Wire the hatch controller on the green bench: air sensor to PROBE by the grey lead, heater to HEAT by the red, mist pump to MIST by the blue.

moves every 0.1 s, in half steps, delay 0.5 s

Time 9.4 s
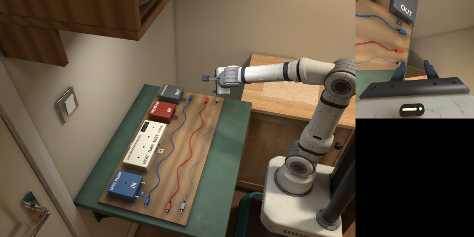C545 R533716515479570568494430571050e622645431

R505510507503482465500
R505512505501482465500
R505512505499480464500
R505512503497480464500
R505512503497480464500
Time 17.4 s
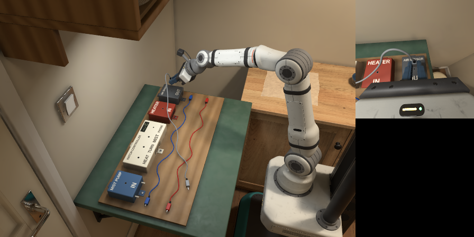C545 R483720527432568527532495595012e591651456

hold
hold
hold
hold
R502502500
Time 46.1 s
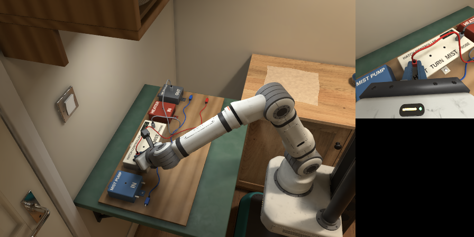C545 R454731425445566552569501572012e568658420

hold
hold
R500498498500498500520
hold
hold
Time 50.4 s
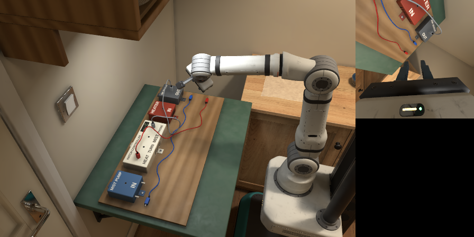C545 R514696495496579561438450561032e606646437

R513588524500478467500
R506586509498480470500
R502578502499482472500
R504564499497486476500
R502552498498490482500
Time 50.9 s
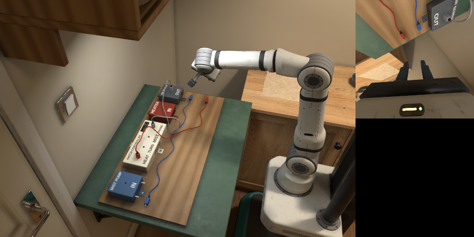C545 R524704516507577563415471545032e603646441

R500538500498494490500
R500526500
R502516500
R502510500
hold
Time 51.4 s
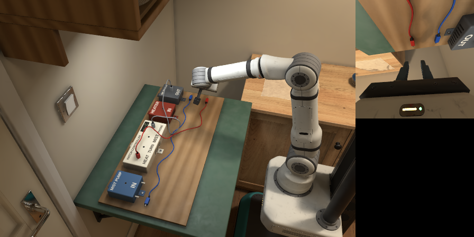C545 R526725519516575564405496529032e594648445

R500502500
hold
hold
hold
R498514500
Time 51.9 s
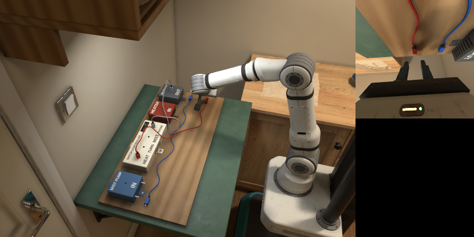C545 R526732519518575564404500527032e591649446

R498530502
R496542503
R498540500502498500500
R500532500
R500524500
R500512500
hold
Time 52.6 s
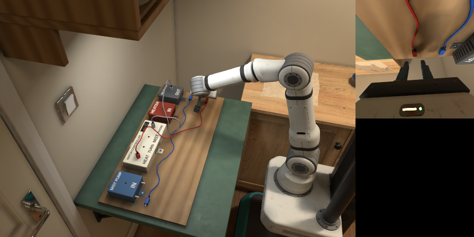C545 R525736519518575564404500527032e589650448

hold
R500504500498500498468
hold
hold
hold
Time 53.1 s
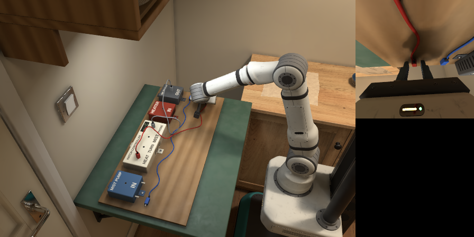C545 R525742519517574565403500526032e587651448

hold
hold
hold
hold
R502482500501502504500
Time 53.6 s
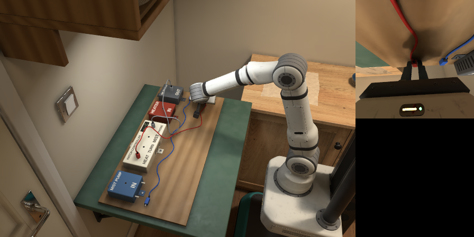C545 R524742519517574565403500526013e586651449

R500464500500502508500
R496452499502502518500
R492456500501502526500
R492454500500504533500
R490450500497504537500
R489450498496504540500
R489450496494504540500
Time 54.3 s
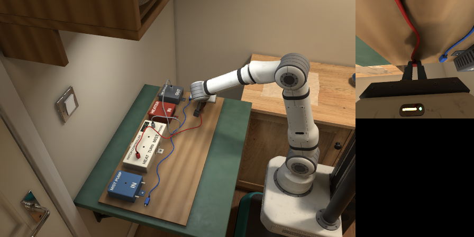C545 R525738519515575565404496527012e591649447

R485450495491506538500
R480450494487506537500
R476450491485506536500
R473452489482506534500
R467456486482506534500
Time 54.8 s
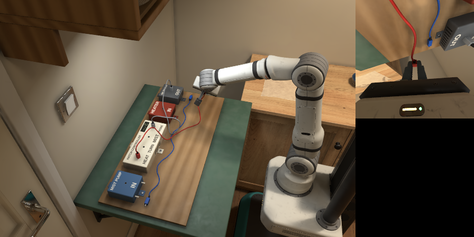C545 R522725519493577563411467531012e604646441

R462460483480506533500
R458464482478508531500
R453466481476506531500
R451472479473506530500
R451476477473506528500
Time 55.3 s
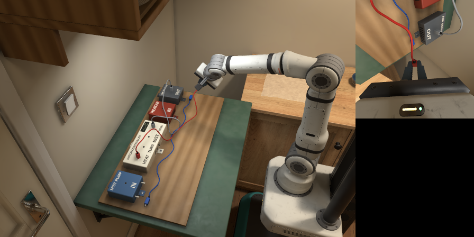C545 R517712516471579553427446541012e611645438

R448482476471506526500
R448490476468506525500
R448498476468506523500
R451508477467504521500
R457522478465504519500
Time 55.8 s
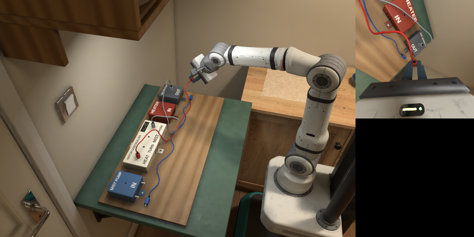C545 R505704511452579539446439558012e610645439

R468532482463504518500
R477540484462502516500
R485544487463502511500
R490544490463502509500
R492544489461502508500
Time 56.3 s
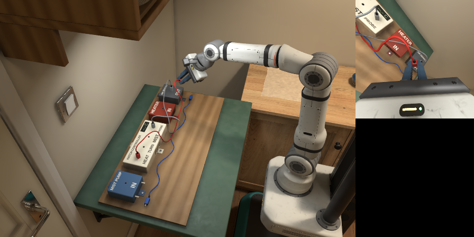C545 R492703505438576519461449577012e604646443

R492542489460502506500
R487542488462500501500
R479544486469500500500
R471544485475500499500
R464534485
